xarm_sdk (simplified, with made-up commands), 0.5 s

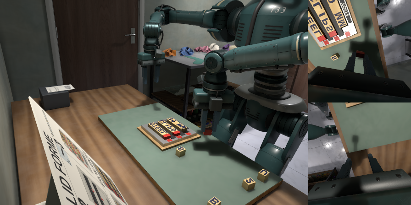R 402 -272 143, 0 0 -100, 100 3 0, 50. L 404 98 93, -1 0 -100, -86 52 1, 23. Base. Camera 868 521 423, -48 -79 -39, -86 51 4
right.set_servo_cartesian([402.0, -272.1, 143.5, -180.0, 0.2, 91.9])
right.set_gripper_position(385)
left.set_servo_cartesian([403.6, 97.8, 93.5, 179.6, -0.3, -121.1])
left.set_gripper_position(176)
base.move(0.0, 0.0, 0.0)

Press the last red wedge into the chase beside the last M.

right.set_servo_cartesian([402.0, -272.1, 143.5, -180.0, 0.1, 91.9])
left.set_servo_cartesian([422.6, 20.2, 85.1, 179.9, -0.2, -89.0])
left.set_gripper_position(107)
